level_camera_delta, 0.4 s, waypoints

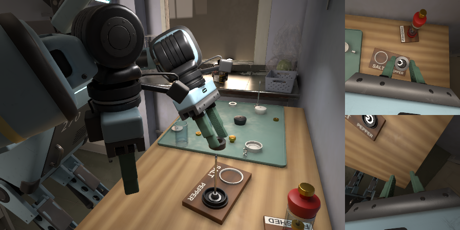R -80 230 292, 0 100 0, 29 0 -96, 39. L 87 258 445, 42 87 -26, -53 0 -85, 37. Base. Camera 1272, -2 41 91, 100 5 0

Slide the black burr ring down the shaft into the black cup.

R500500500 L498583497500500500495 B500500500
